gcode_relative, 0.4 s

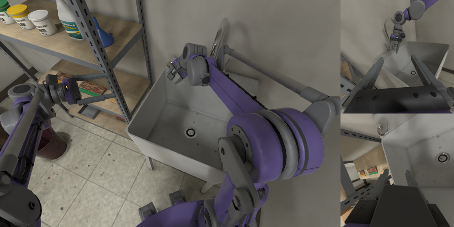R 542 -253 430, 48 12 -87, -81 -31 -50, 49. L 474 33 562, 4 -98 -21, -98 0 -19, 80. Camera 22 -26 1000, 49 -20 -85, -38 -93 0

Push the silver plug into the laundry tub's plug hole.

T1 G91 G1 X59.8 Y-14.3 Z-18.3 A-11.6 B3.7 C10.3 S46.0
